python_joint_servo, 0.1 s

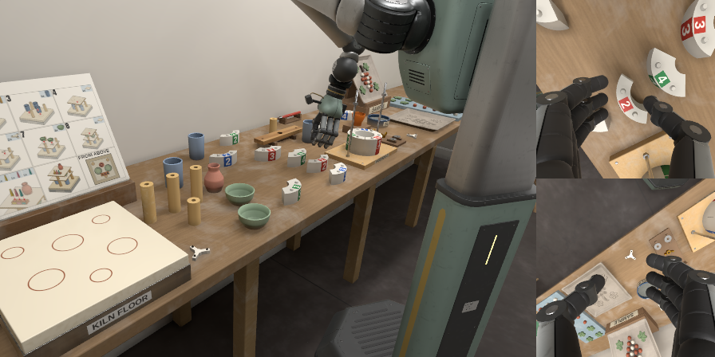R joints -28 138 27 105 -68 37 45, 501 -370 352, 0 0 -100, 0 100 0, 49, tips 0 -35 144, 23 33 146, 0 33 146, -23 33 146. L joints 111 25 -132 134 -69 -5 9, 356 226 117, 1 28 -96, 100 -4 0, 43, tips 0 31 145, 23 -29 146, 0 -29 147, -23 -29 147. Torso joints 757. Base. Camera -717 753 536, 85 -29 -44, -30 -95 5
right.servo_j([-0.483, 2.404, 0.476, 1.828, -1.183, 0.642, 0.791])
right.gripper.move(0.049)
right.move_thumb(0.000, -0.035, 0.144)
right.move_index(0.023, 0.033, 0.146)
right.move_middle(0.000, 0.033, 0.146)
right.move_ring(-0.023, 0.033, 0.146)
left.servo_j([1.932, 0.434, -2.308, 2.333, -1.209, -0.091, 0.156])
left.gripper.move(0.043)
left.move_thumb(0.000, 0.031, 0.145)
left.move_index(0.023, -0.029, 0.146)
left.move_middle(0.000, -0.029, 0.147)
left.move_ring(-0.023, -0.029, 0.147)
torso.move(0.757)
base.move(0.000, 0.000, 0.000)

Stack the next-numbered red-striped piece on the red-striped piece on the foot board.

right.servo_j([-0.483, 2.405, 0.477, 1.827, -1.183, 0.642, 0.791])
right.gripper.move(0.050)
right.move_thumb(0.000, -0.035, 0.145)
left.servo_j([1.875, 0.417, -2.326, 2.299, -1.196, -0.138, 0.156])
left.gripper.move(0.042)
left.move_index(0.023, -0.029, 0.147)
